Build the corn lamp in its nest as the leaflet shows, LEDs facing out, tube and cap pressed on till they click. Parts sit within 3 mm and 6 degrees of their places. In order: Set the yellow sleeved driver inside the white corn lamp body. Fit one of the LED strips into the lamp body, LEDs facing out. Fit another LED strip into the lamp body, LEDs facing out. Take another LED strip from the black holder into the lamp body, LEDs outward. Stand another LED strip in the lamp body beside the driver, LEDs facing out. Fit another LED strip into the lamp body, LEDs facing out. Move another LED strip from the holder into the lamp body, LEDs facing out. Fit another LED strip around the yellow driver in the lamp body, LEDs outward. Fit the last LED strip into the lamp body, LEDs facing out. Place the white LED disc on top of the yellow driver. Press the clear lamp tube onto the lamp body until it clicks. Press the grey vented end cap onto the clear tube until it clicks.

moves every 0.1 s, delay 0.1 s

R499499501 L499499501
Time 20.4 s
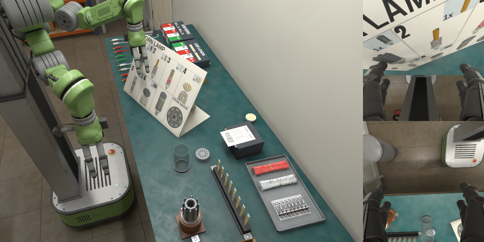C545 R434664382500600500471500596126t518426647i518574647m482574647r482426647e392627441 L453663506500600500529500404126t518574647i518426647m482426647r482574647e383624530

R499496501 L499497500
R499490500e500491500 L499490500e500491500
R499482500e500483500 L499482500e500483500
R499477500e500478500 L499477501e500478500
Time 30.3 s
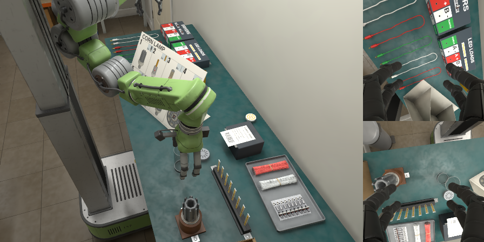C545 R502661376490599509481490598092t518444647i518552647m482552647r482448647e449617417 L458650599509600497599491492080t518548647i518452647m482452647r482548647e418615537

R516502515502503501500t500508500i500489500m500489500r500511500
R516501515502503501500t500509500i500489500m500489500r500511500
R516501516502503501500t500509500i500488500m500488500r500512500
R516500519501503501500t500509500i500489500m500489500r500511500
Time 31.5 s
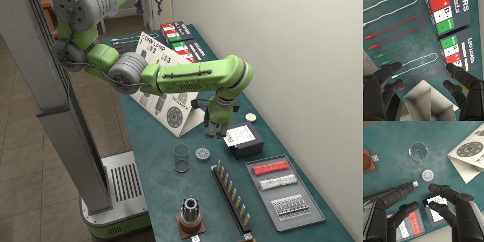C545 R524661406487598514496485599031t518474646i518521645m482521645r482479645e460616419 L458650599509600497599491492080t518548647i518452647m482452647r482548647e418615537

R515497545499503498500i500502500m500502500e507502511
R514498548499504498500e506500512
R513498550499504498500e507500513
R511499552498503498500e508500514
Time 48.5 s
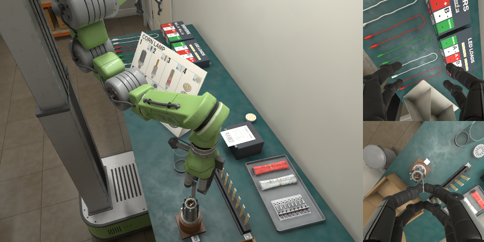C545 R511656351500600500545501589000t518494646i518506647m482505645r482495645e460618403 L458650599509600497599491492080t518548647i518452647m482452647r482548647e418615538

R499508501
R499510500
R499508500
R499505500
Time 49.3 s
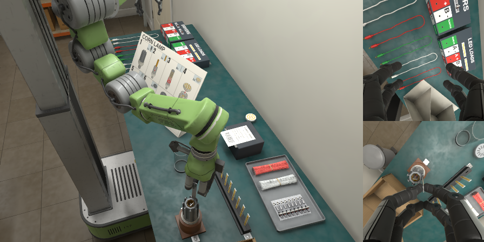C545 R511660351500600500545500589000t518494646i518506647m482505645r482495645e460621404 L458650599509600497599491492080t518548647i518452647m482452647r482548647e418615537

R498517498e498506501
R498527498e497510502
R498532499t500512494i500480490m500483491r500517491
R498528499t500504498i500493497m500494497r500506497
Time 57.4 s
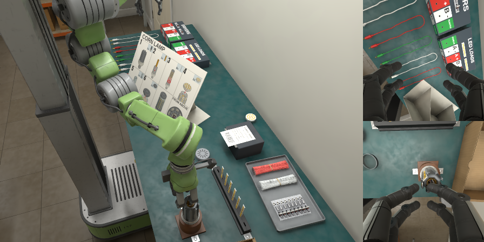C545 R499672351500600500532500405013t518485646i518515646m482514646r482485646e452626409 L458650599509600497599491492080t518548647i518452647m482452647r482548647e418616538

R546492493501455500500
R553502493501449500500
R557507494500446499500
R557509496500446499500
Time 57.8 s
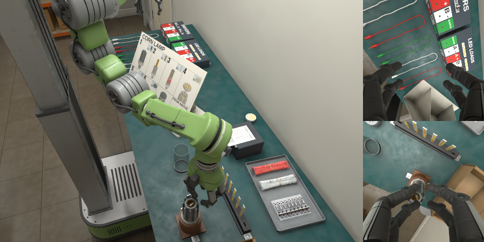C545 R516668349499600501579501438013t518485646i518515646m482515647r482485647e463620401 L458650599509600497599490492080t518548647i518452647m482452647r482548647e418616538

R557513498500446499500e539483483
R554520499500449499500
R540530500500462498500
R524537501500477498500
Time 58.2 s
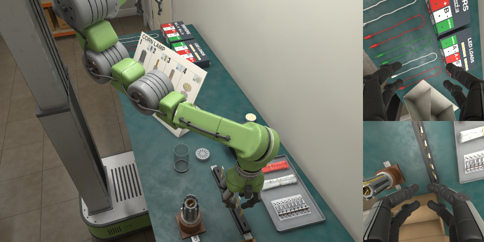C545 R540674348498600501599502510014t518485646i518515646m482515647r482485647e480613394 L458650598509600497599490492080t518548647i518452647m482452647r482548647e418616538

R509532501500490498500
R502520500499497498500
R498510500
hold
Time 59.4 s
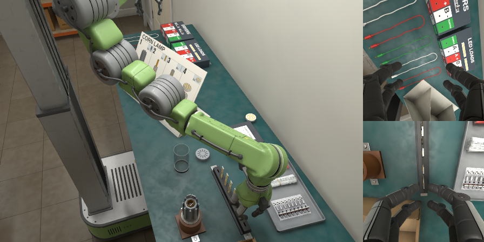C545 R547690348499600501595500531013t518485646i518514646m482514647r482486647e485616392 L458650598509600497599491492080t518548647i518452647m482452647r482548647e418616538

R500505501t500505500i500495500m500494499r500506499
Rt500505500i500495500m500494500r500506500
Rt500505500i500495500
Rt500501500i500499500m500499500r500501500
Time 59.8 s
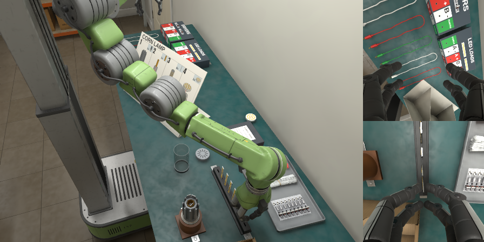C545 R548693348499600501595500531001t518492647i518509647m482507647r482493647e486617392 L458650598509600497599491492080t518548647i518452647m482452647r482548647e418616538

Rt500506497i500490495m500490495r500510495
R499498500t500512493i500481489m500481489r500519489
R499491500t500516491i500476486m500476485r500524485
R499482500m500477486r500523486
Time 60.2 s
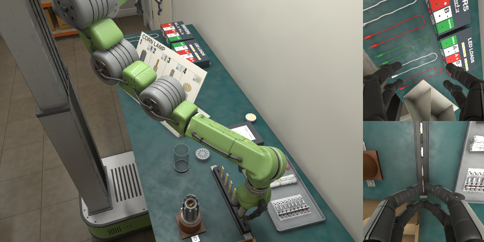C545 R547692348499600501595500531000t518493646i518507646m482506646r482494646e486617392 L458650598509600497599491492080t518548647i518452647m482452647r482548647e418616538

R499470500m500477487r500523487
R498459500t500515492
R494448501500502500500
R488442500500505500500
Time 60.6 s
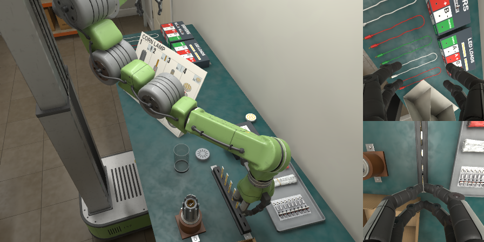C545 R547681348500600500595500531000t518494646i518507646m482505646r482495646e485614393 L458650598509600497599491492080t518548647i518452647m482452647r482548647e418616538

R473444499500512500500
R457452499501519501500
R443465498501525501500
R435475498501529501500
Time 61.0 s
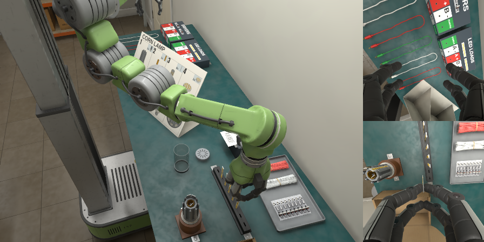C545 R537659348501600500599499515000t518494646i518507646m482505646r482495646e477610395 L458650598509600497599491492080t518548647i518452647m482452647r482548647e418616538

R432482498501531501500
R433485499501531501500
R442493499501527502500
R455502500501521502500
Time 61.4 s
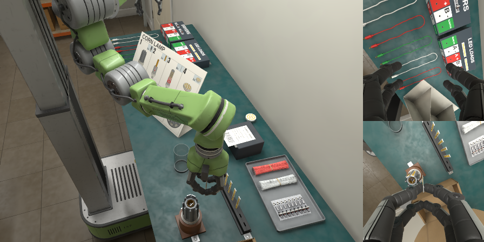C545 R511650347502600500596498474000t518494646i518507646m482505646r482495646e460611401 L458650598509600497599491492080t518548647i518452647m482452647r482548647e418616538

R474510499500512502500
R488513499500505501500
R497509500
R499503500
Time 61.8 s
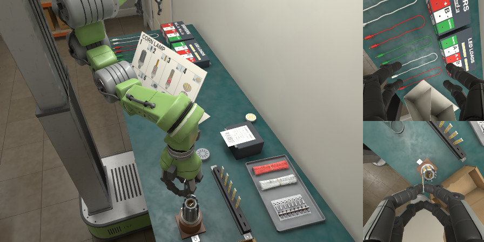C545 R498653346501600500589500455000t518494646i518507646m482505646r482495646e454614405 L458650599509600497599490492080t518548647i518452647m482452647r482548647e418616538

hold
hold
R499505500
R500510501
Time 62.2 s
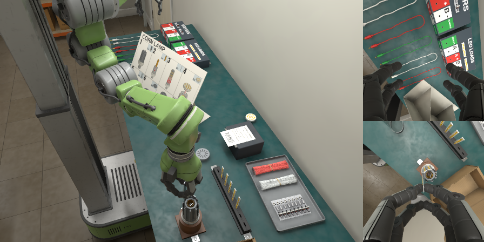C545 R498654346500600500589500455000t518494646i518507646m482505646r482495646e454614405 L458650599509600497599491492080t518548647i518452647m482452647r482548647e418616538

R500513501
R499513500
R498517500
R498521500
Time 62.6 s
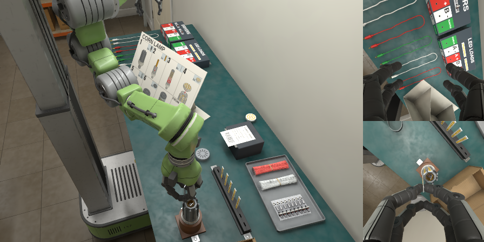C545 R499660347500600500589500455000t518494646i518507646m482505646r482495646e454617405 L458650599509600497599491492080t518548647i518452647m482452647r482548647e418616538

R498528500
R498532500t500512494i500482491m500482490r500518490
R498528500t500504498i500494497m500494497r500506497
R499519500t500499500i500501500m500501500r500499500
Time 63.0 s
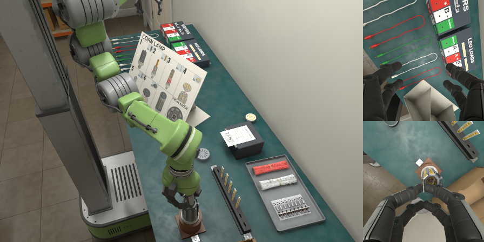C545 R498672347500600500589500455000t518494646i518507646m482505646r482495646e453624406 L458650599509600497599491492080t518548647i518452647m482452647r482548647e418616538

R499509500t500499500i500501500m500501500r500499500
R499502500t500498500i500501500m500501500r500499500
Rt500498500i500502500m500502500r500498500
Rt500494500i500506500m500506500r500494500
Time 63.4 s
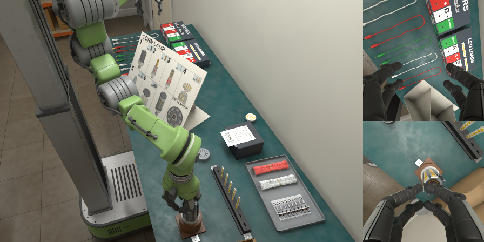C545 R498675347500600500589500455002t518491646i518509646m482508647r482493646e453627407 L458650599509600497599491492080t518548647i518452647m482452647r482548647e418616538

Ri500506500m500507500r500493500
Ri500504500
hold
hold
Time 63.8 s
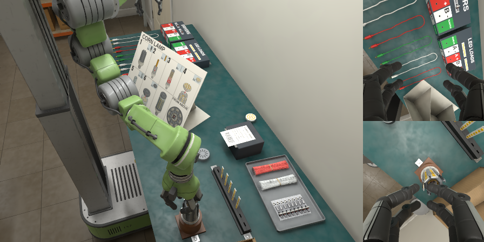C545 R498675347500600500589500455012t518486646i518514646m482514646r482486646e452627407 L458650599509600497599491492080t518548647i518452647m482452647r482548647e418616538

hold
Rt500499500
R499498500
R499492500
R501486501500499500500
R514481503500493500500
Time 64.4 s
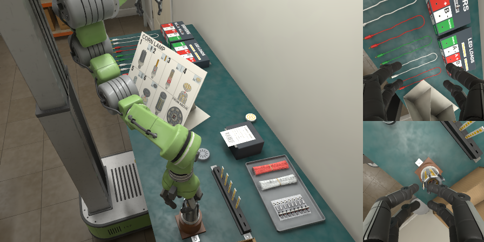C545 R498673346500600500589500455013t518485646i518514646m482515647r482485647e453626407 L458650599509600497599491492080t518548647i518452647m482452647r482548647e418616538

R530481505500486500500
R547490507500477500500
R558501509500472500500
R563508511501470500500
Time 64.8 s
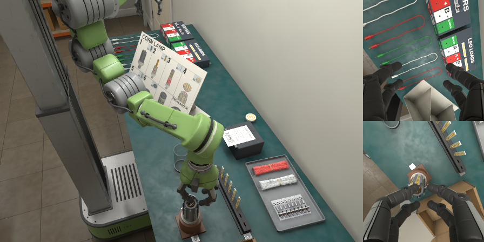C545 R513668349500600500597500478013t518485646i518514646m482515647r482485647e459622403 L458650599509600497599490492080t518548647i518452647m482452647r482548647e418616538

R563511512501470500500
R557519512500472499500
R548527511499475498500
R531532507500483498500
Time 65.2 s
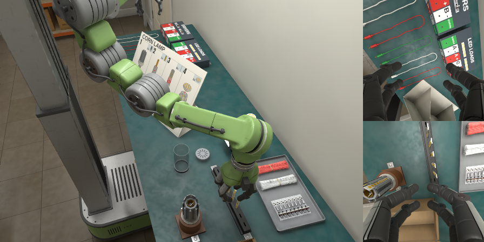C545 R538675354498600501598502519013t518485646i518514646m482515647r482485647e475619398 L458650598509600497599491492080t518548647i518452647m482452647r482548647e418616538

R517532504500491498500
R506525502
R500516501
R498508500
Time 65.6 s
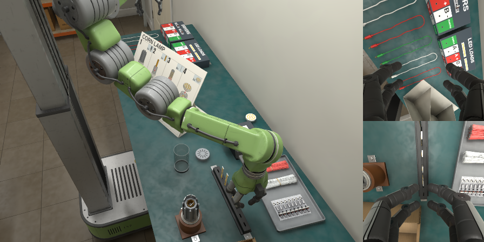C545 R545686355499600501595501531013t518485646i518514646m482515647r482485647e481621397 L458650598509600497599491492080t518548647i518452647m482452647r482548647e418616538

hold
hold
hold
R499504500
R499509499t500502500i500498500m500497500r500503500
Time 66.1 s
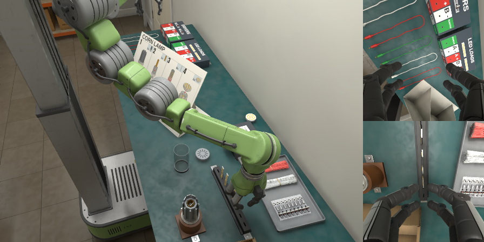C545 R545688355500600500595500530013t518485646i518514646m482515647r482485647e481622398 L458650599509600497599491492080t518548647i518452647m482452647r482548647e418616538

R499511499t500504500i500496500m500495500r500505500
R500509500
R499505501t500504500i500496500m500495500r500505500
Rt500504500i500496500m500495500r500505500
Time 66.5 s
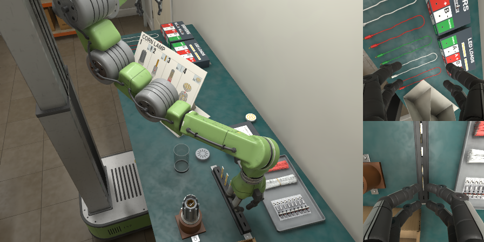C545 R545692355500600500595500530007t518488646i518512646m482511647r482489647e481623397 L458650598509600497599491492080t518548647i518452647m482452647r482548647e418616538

Rt500504500i500496500m500495500r500505500
R499499500t500504500i500496500m500496500r500504500
Rt500502501i500498501
R499498500t500505497i500491496m500491495r500509495
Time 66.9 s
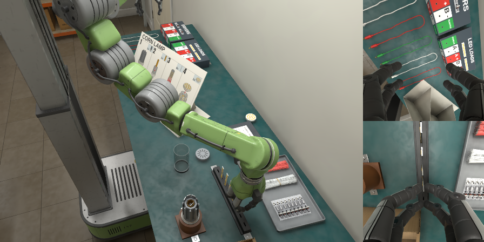C545 R545692355500600500595500530000t518492647i518508647m482507647r482493647e481624397 L458650599509600497599491492080t518548647i518452647m482452647r482548647e418616538

R499492500t500511494i500482490m500482490r500518490
R499483500t500516490i500476485m500476485r500524485
R498471500t500515492i500478487
R496461499t500515492m500476487r500524487
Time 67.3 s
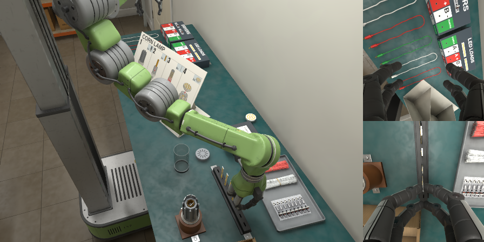C545 R545688355500600500595500530000t518493646i518506646m482505646r482495646e481623397 L458650598509600497599491492080t518548647i518452647m482452647r482548647e418616538

R488452497
R478447494
R465450491
R455458488
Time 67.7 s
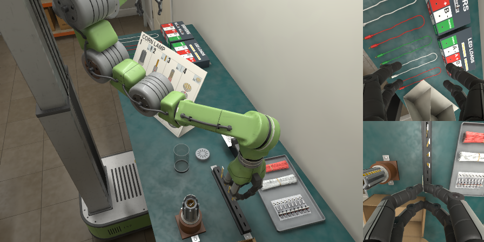C545 R539668353501600500595499530000t518494646i518506646m482505646r482495646e478618398 L458650599509600497599491492080t518548647i518452647m482452647r482548647e418616538

R448464486
R446467484
R446469484
R448473485
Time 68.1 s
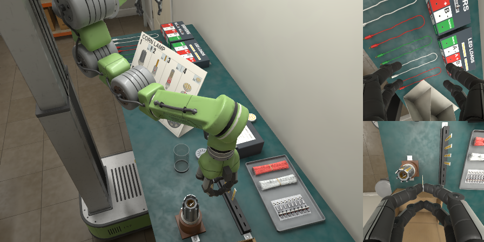C545 R518653347501600500595499530000t518494646i518506646m482505646r482495646e466613399 L458650599509600497599491492080t518548647i518452647m482452647r482548647e418616538

R456489488
R467506491
R481515495
R492514498
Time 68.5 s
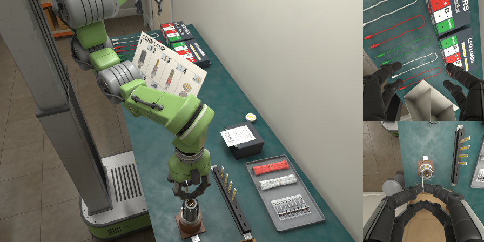C545 R502651343501600500595499530000t518494646i518506646m482505646r482495646e458611401 L458650599509600497599491492080t518548647i518452647m482452647r482548647e418616538

R498508499
R499503500
hold
hold
R499505501500499500500
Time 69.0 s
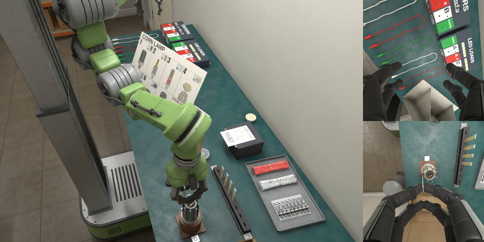C545 R501654342500600500595500530000t518494646i518506646m482505646r482495646e457613401 L458650599509600497599491492080t518548647i518452647m482452647r482548647e418616538

R500510502
R500513502
R499513501
R499516500
